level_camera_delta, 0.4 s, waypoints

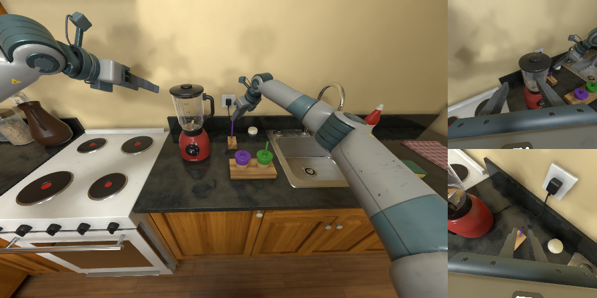R 65 375 757, -35 82 46, 79 0 61, 28. L -273 152 536, 27 50 82, 95 0 -31, 76. Base. Head 0 38. Camera 562, 0 62 79, 100 0 0

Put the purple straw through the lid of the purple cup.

R483537520 L500500500 B500500500
